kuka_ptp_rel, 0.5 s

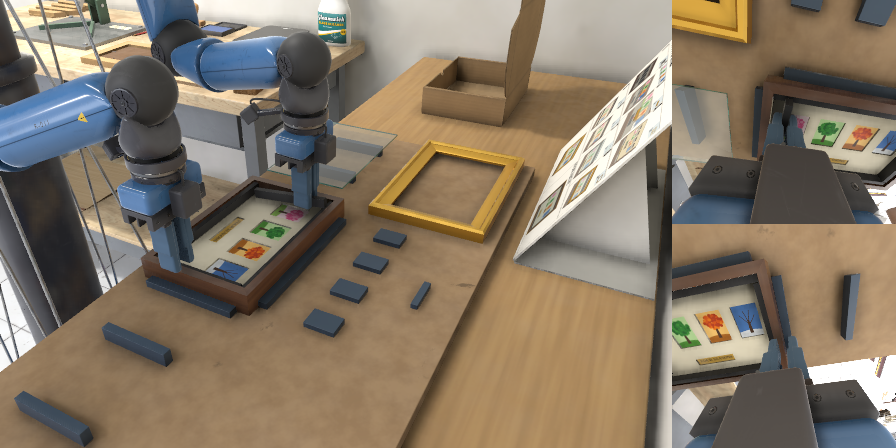R joints -13 0 111 0 -111 13, 419 -140 81, 0 0 -100, 0 -100 0, 14. L joints -16 10 94 0 -107 16, 472 101 57, -5 1 -100, -1 -100 -1, 8. Torso joints 784. Base. Camera 885 -563 515, -40 74 -55, 88 47 -2

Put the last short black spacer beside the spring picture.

R: PTP_REL {A1 0.00, A2 -0.07, A3 0.09, A4 0.00, A5 0.00, A6 0.00}
L: PTP_REL {A1 -0.32, A2 -1.19, A3 1.74, A4 0.00, A5 -0.53, A6 0.32}
L: GRIP(6.2)
